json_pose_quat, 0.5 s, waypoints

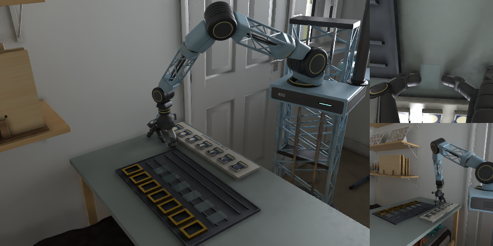R 498 -508 5, -1 0 -100, -23 -97 0, 43, tips 0 -34 158, 30 124 157, 0 32 160, -30 124 157. Base. Camera 1634 594 882, -68 -59 -43, -64 77 -3
{"arm": {"position": [0.498, -0.508, 0.005], "rotation": [0.000, 0.993, -0.118, -0.003], "gripper": 0.043, "thumb": [0.000, -0.034, 0.158], "index": [0.030, 0.124, 0.157], "middle": [0.000, 0.032, 0.160], "ring": [-0.030, 0.124, 0.157]}, "base": [0.000, 0.000, 0.000]}

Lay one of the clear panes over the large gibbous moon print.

{"arm": {"position": [0.498, -0.507, 0.005], "gripper": 0.034, "thumb": [0.000, -0.030, 0.157], "index": [0.030, 0.122, 0.159], "middle": [0.000, 0.027, 0.159], "ring": [-0.030, 0.120, 0.161]}}
